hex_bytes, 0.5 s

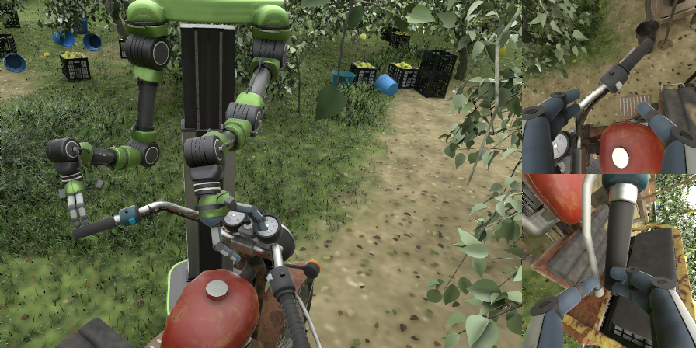R -486 708 904, 40 52 -76, 11 -85 -52, 17, tips 0 -24 143, 12 10 140, -12 11 140. L 3 580 709, 68 72 -14, -57 41 -71, 80, tips 0 49 146, 12 -48 147, -12 -48 147. Camera 1818, 3 49 87, 100 -6 0

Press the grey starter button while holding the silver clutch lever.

7FF800800800800800FAB8007EB80B80081D80E8008198077FE8047F88008008005D8800800800800800800800800800
